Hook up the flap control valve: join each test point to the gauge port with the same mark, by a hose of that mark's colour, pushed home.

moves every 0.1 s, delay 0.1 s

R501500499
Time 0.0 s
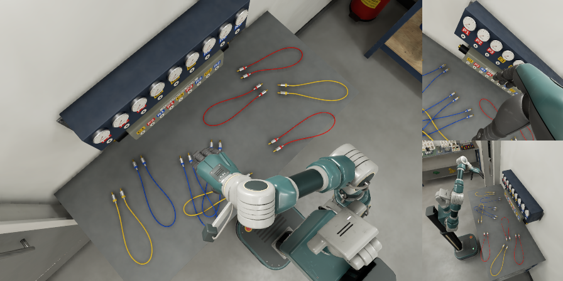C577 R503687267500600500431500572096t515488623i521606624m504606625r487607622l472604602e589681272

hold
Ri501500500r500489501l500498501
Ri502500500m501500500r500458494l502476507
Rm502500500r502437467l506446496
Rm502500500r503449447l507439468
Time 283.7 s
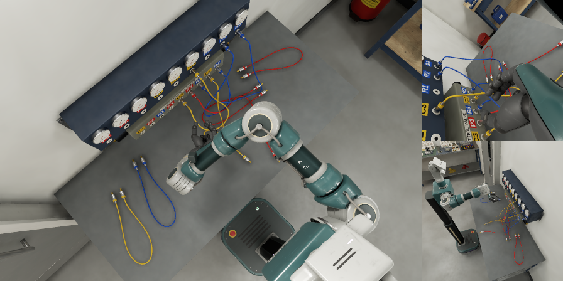C577 R495751320482529594594533508024t515527624i524567625m507566625r491541566l478539559e538688305

R513520494485527497500e494513496
R512519495485527498500e497515499
R512518496485527500500e501516503
R512518496485527502500e503518506
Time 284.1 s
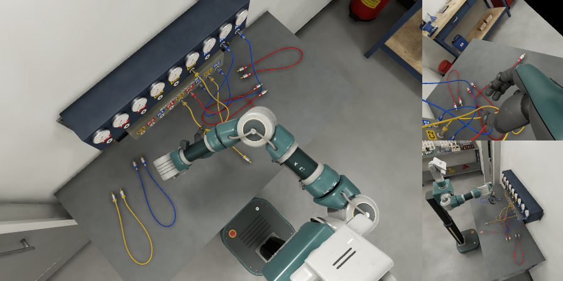C577 R502760318518547586590527466024t515527624i524567625m507566625r491541566l478539559e536692303

R513518496485527503500e506519509
R513518497486526505500
R513518497487526506500
R514518497488526507500
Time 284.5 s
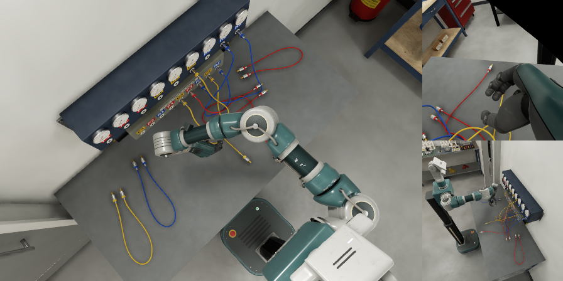C577 R507768316543564563570521431024t515527624i524567625m507566625r491541566l478539559e539699306

R514518498488527508500
R515518498489527510500
R515519497490527511500
R516519497492526512500
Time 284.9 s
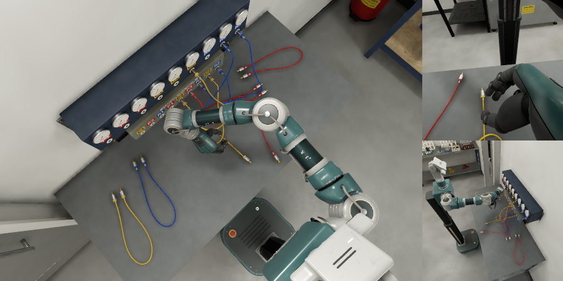C577 R513776314553578533537514408024t515527624i524567625m507566625r491541566l478539559e548705314

R516520497493527513500
R517520496494527513500
R518521495495527514500
R518522495496526515500
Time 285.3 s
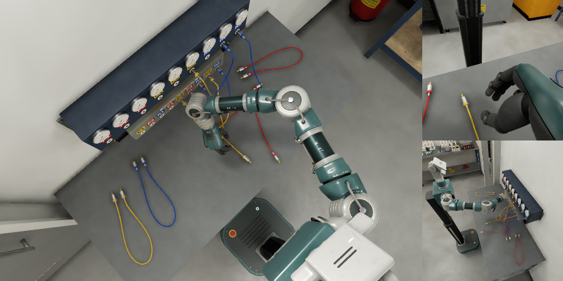C577 R520784312546589506499508400024t515527624i524567625m507566625r491541566l478539559e566709324

R519523495498527515500
R520525494500527515500
R522528493501527515500
R523532492503526515500
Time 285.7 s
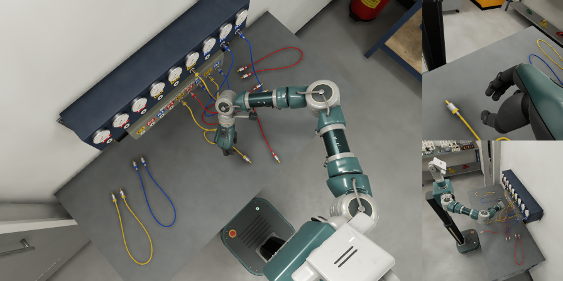C577 R527794310526596491462501407024t515527624i524567625m507566625r491541566l478539559e590713329

R524535492504525514500
R523536491503519510500e543511493
R520536492502512506500e525511494
R513531494
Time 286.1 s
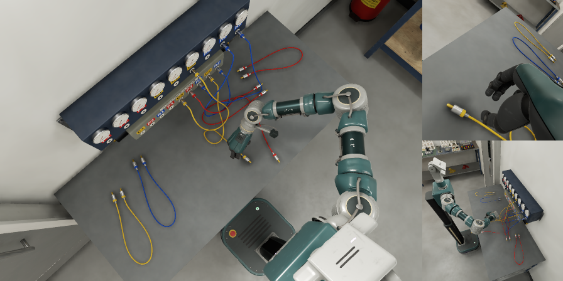C577 R536808307507599489436496423024t515527624i524567625m507566625r491541566l478539559e612718328

R508524495
R504513497
R502505498
hold
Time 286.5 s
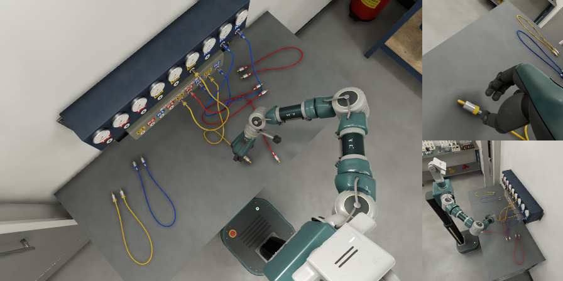C577 R539817306505599490434496425024t515527624i524567625m507566625r491541566l478539559e614721327

hold
hold
R504506495
R509514492500501500500
R510519491
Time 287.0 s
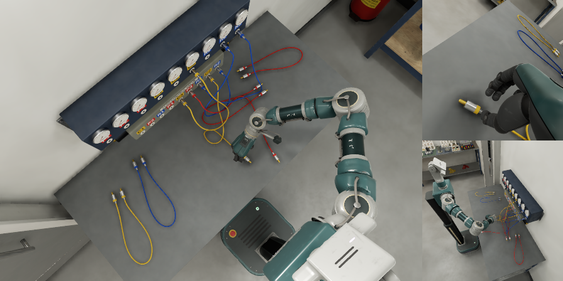C577 R539818305505599490434496425024t515527624i524567625m507566625r491541566l478539559e615722327

R507519494
R503517496
R501515498
R499512499
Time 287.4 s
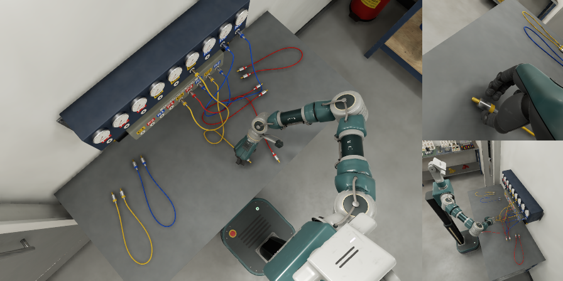C577 R542826304505599490434496425024t515527624i524567625m507566625r491541566l478539559e615726325

R500509499
R501508498
hold
hold
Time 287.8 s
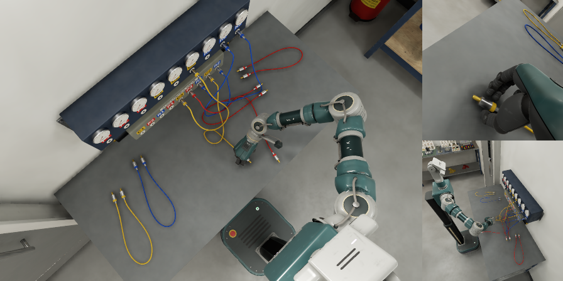C577 R542827304505599491434496425024t516528624i524567625m507566625r491541566l478539559e614727325

Rt499503500i500496500m500495500
hold
Ri500495500
Rt498503500i500495500m500496500
Ri500495500m500496500
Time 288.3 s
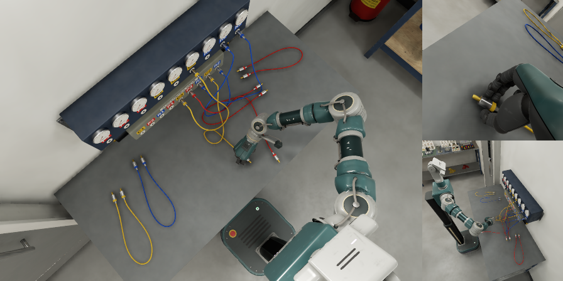C577 R542827304505599491434497425019t517528624i524563625m507562625r491541566l478539559e614727325

Rt498501500i500495500m500496500
Rt498499500i500495500m500496500
Ri500495500m500496500
Ri500501500m500496501
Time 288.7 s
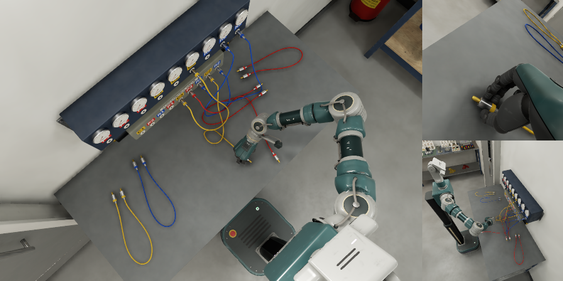C577 R542827304505599491434497425014t517528624i524557626m507558625r491541566l478539559e614727325

Ri500501500m500499501
Rt499510498i499494498m499497499r499500499l501500499
Rt500521494i498488496m499493496r499500497l501500497
Rt502529490i497485494m499489494
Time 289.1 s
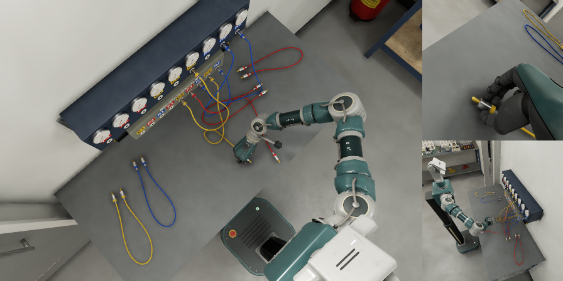C577 R542827304505599491434496425014t516527624i524556626m507555625r490541566l479539559e614727325

Rr500500497
R500503497t502528490i496486494r500500497l501500498
R500496497l501500498
R499485498r500500497l500500498
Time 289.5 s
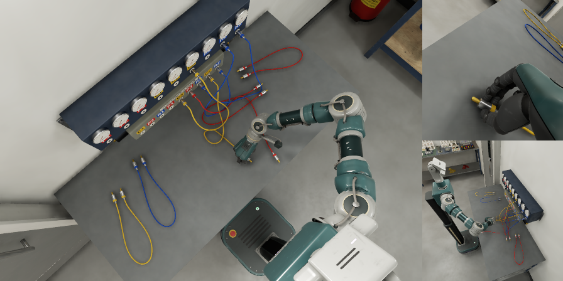C577 R542827304506599491434497425010t517529624i524554625m507554624r490540562l479540556e614727325

R497473500m498489494l500500498
R492463503501495500500r500501497l500500498
R487457505503487498500
R483457507505478497500i498484493r500501498l500501498
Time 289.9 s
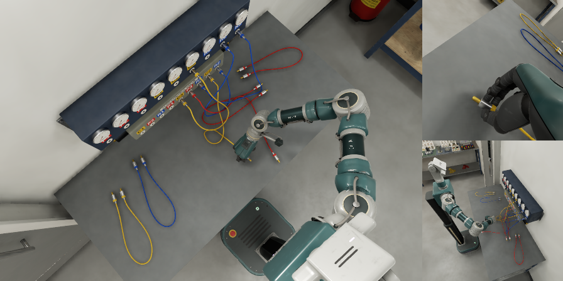C577 R541819305506599491435496424010t516530624i522555626m505554624r490540559l479540553e615722326

R482462507506473496500
R484469506507470497500t501527490r500501498
R486472506508469497500
R488474505508469498500i496486494r500501499l500501499e468484503
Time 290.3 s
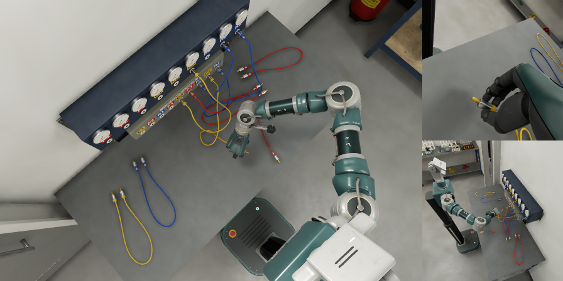C577 R534803308511599501465505407010t516529624i524554625m504554624r490541557l478541552e605715329

R488476504508469499500e468482502
R488478504508469500500
R489479505508469500500
R490479505508469501500
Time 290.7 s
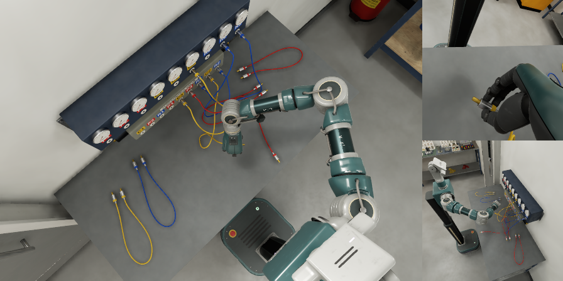C577 R529794311508598517507516402010t515529624i523554625m504554624r490542556l478542551e593708330

R490480505507469502500
R490480505507469503500
R490481505507470504500
R491481505506470505500
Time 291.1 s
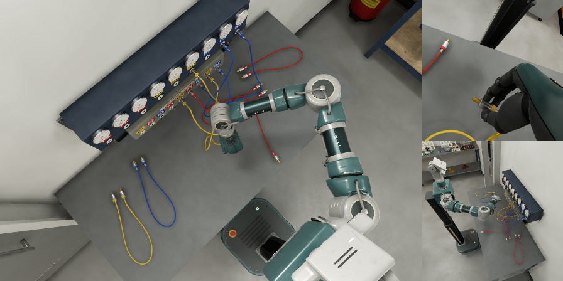C577 R524786315495596528547527416010t515529624i523554625m504554624r490542556l478542551e586703330

R491481506506469505500
R490481506505469506500
R490482507505469506500e504485500
R490482507504470507500
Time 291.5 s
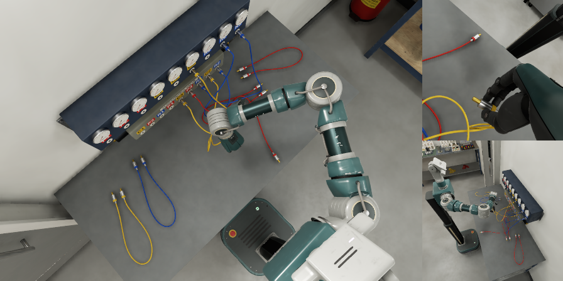C577 R520778318476592529575537445010t515529624i523554625m504554624r490542556l478542551e584698329

R490481508503470507500
R489481509502470507500
R489481510501469508500
R487481510500469508500
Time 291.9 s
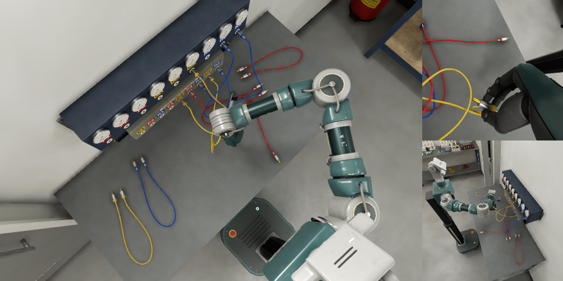C577 R515771321457588519586547481010t515529624i523554625m504554624r490542556l478542551e588693330

R487480511500469508500
R485479512499469508500
R483478513498469508500e511495500
R481477514497469507500
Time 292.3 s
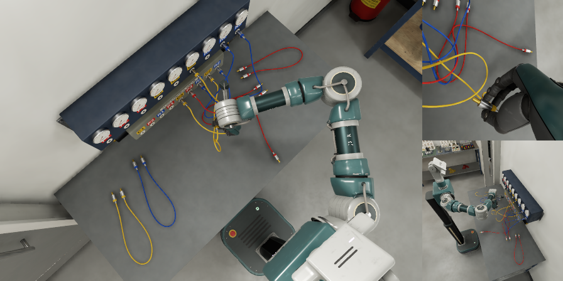C577 R509763325444582497581556517010t515529624i523554625m504554624r490542556l478542551e594691330

R478475517497469507500
R475475519497473506500
R473476520497481504500
R474481518498490502500
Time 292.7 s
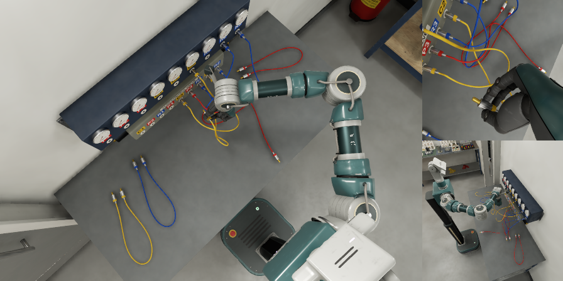C577 R500753332443576470562564545010t515529624i523554625m504554624r490542556l478542551e594690330

R477489515500496501500
R485496510
R494499504
hold
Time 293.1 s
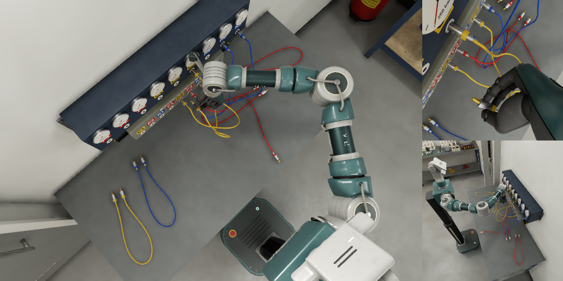C577 R491748338445575463557566549010t515529624i523554625m504554624r490542556l478542551e586689329

hold
R500499498
hold
hold
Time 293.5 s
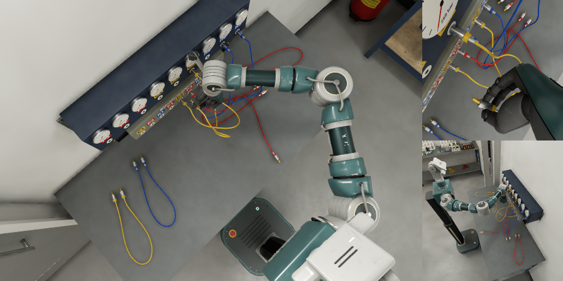C577 R491748339445575464557566549010t515529624i523554625m504554624r490542556l478542551e585689329

R499500498
Rt501527490i497485493r499501499
hold
hold
R494500506502500501500
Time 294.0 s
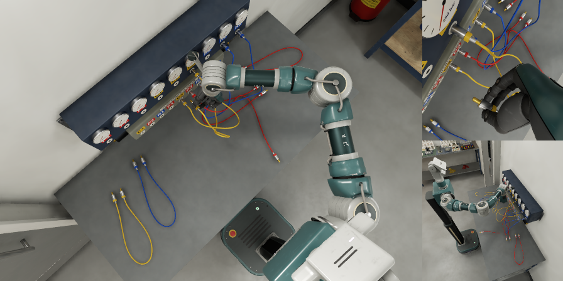C577 R491748339445575464557566549010t514530624i521554625m504554624r490543556l478542551e585690329

R488500515504500502500
R483501522505501503500
R481501523504501503500
R481501521
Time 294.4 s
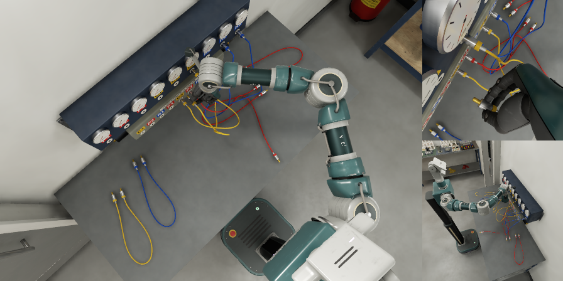C577 R487748344443575467555565552010t514530624i521554625m504554624r489543556l478542551e582690328

R483500518
R486499513
R490498509
R494499505
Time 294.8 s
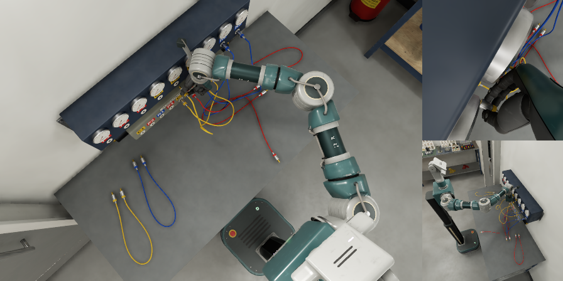C577 R480749353442575468555565553010t514530624i521554625m504554624r489543556l478542551e573692326

R495499504
R496499502
R497499501
hold
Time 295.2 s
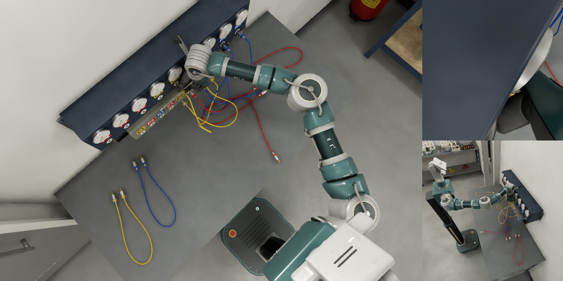C577 R477749355442575468555565553010t514530624i521554625m504554624r489543556l478542551e570692325

R499499499
hold
hold
hold
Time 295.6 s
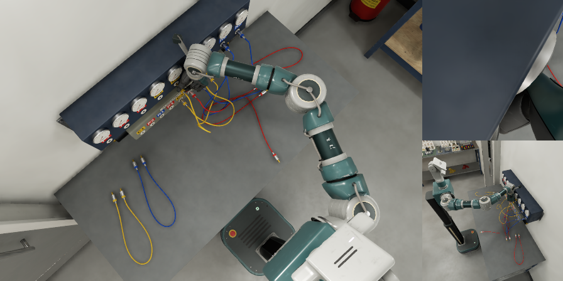C577 R477749355442575468555565553010t514530624i521554625m504554624r489543556l478542551e569693325

hold
R499498500t502531487i499483492m501487493
R498497501t503537482i498479490m501484491
R496497501t504538482
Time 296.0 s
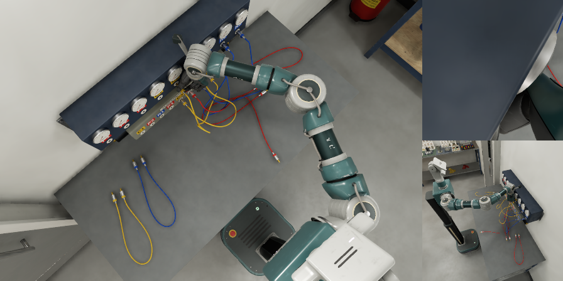C577 R477749355442575468555565553010t514530624i520554625m504554624r489543556l478542551e569693325

R495497501
R494496502t505538482m500483490
R493496502
R493496501501500501500
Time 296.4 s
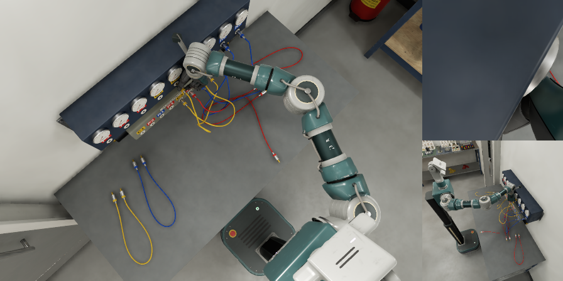C577 R477749356442575468555565552009t512530623i524554625m505555624r489543556l478542551e567693324

R493497500
hold
R495496499t508537482
hold
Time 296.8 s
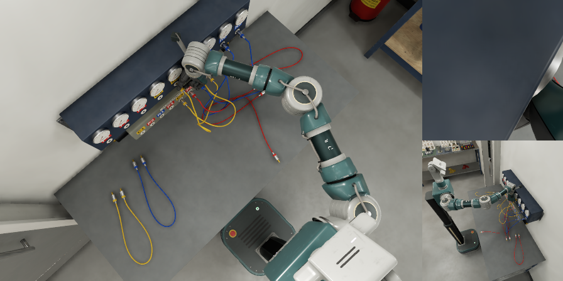C577 R476749357442575468556564552009t511531623i524554625m507555624r489543556l478542551e566693324

hold
R494496498t510539480i494478489m498481489
R493495498
Ri494477488
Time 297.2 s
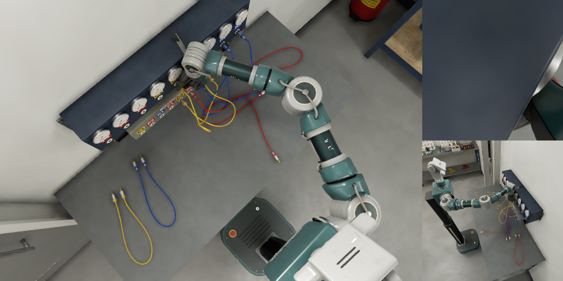C577 R476749357442575469556564552009t512531623i524554626m506555624r489543556l478542551e566693324

R493496499
hold
R494497499
hold
Rt510539480m500480488
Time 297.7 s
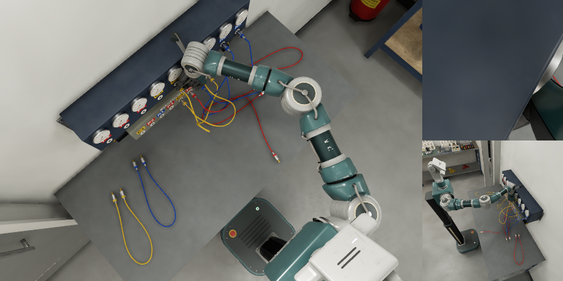C577 R476749357442575469556564553009t513531623i523555626m505555624r489543556l478542551e565693323

hold
R495498499t505521493i497487495m500490495
R498499499t499500500i500499500m500500501
R499500499t500499500i500501500m500501500
R500499498t500499500i501501500m500501500
Rt501499499i500502499m500502499
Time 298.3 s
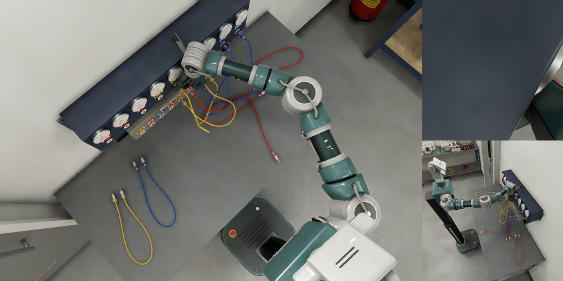C577 R475749357442575469555565553013t512529624i523557626m505557625r489543556l478542551e566693324

Rt501498499i500502499m500502499
R503499495502502502500t502493500i500511499m500510500r500499504l500499503
R506499491506506505500t503493501i500512499m501509500e520494507
R511500487511512509500t503496502i500507500r500498507l501498506
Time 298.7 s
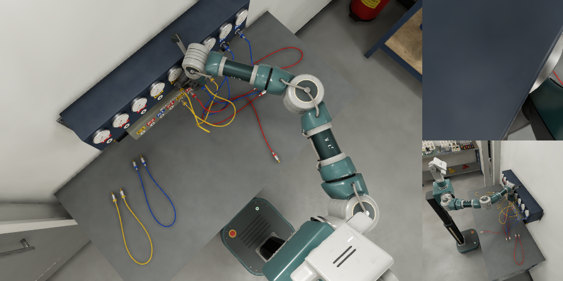C577 R476749356440574471554565553024t513525623i524564625m505563625r490542558l478541552e568693325

R513500485515517513500t501502501m501502500l501499503
R513501484517521516500t500504500r500500504
R509502485518522517500i500499500r500500502l500500502
R505502486518521517500t500502500r500500502
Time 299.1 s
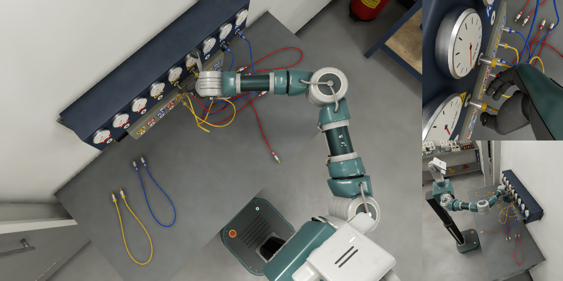C577 R480748352423564502555564553028t515525624i523568625m506567625r490541563l478540556e582689328

R502503489518521517500
R501503491518522518500r500500502l501500502
R501503492518522518500
R500502493519522518500
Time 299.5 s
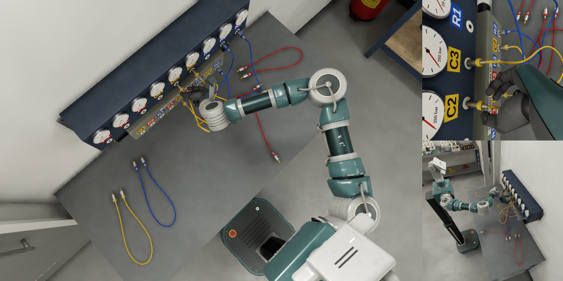C577 R481749350417540538555564553026t515526624i523568625m506567625r490541566l478539559e583690329

R499502493519522518500
R498503494517520516500
R497502495514517514500
R499501497510511509500
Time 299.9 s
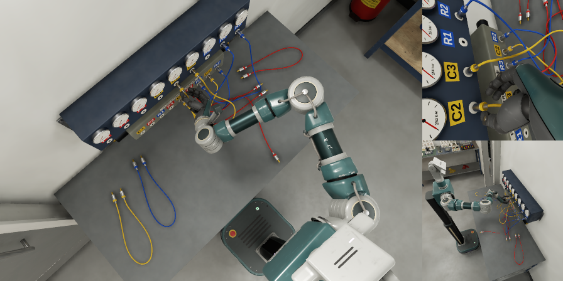C577 R481749349426509567556564553026t515526624i523568625m506567625r490541566l479539559e572699326

R500500498505506505500
Rr500499500
hold
hold
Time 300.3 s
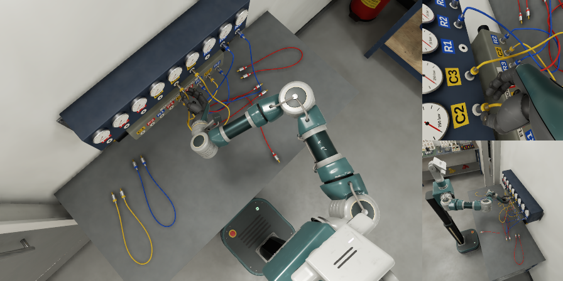C577 R481749349431500573555565552026t515526624i523568625m506567625r490540566l479539559e567702325

hold
Rr501500500
hold
hold
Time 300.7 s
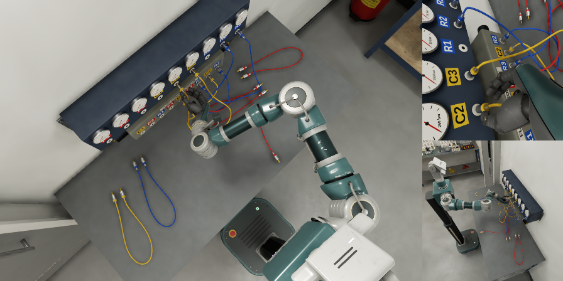C577 R481749349431500573556565552026t515526624i523568625m506567625r490540566l479539559e567702325

R499499498
R498498497501499499500
Rr499500500
R499498498
